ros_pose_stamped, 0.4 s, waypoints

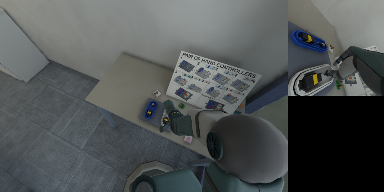R 173 515 49, 26 24 -94, -5 97 23, 8, tips 14 30 124, 15 63 125, 6 44 73. Base. Head 77 60. Camera -46 236 764, 11 49 -87, 98 -22 0
pose: {position: {x: 0.1727, y: 0.5145, z: 0.0493}, orientation: {x: -0.012, y: 0.984, z: 0.118, w: 0.134}}
gripper: {position: 0.0085}
thumb: {thumb_x: 0.0140, thumb_y: 0.0300, thumb_z: 0.1243}
index: {index_x: 0.0152, index_y: 0.0633, index_z: 0.1253}
middle: {middle_x: 0.0062, middle_y: 0.0437, middle_z: 0.0734}
base: {forward: 0.0000, left: 0.0000, turn_left: 0.000}
head: {pan: 1.349, tilt: 1.051}

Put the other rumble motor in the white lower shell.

pose: {position: {x: 0.1733, y: 0.5170, z: 0.0585}, orientation: {x: -0.013, y: 0.986, z: 0.104, w: 0.130}}
thumb: {thumb_x: 0.0152, thumb_y: 0.0307, thumb_z: 0.1241}
index: {index_x: 0.0149, index_y: 0.0633, index_z: 0.1253}
middle: {middle_x: 0.0057, middle_y: 0.0438, middle_z: 0.0739}
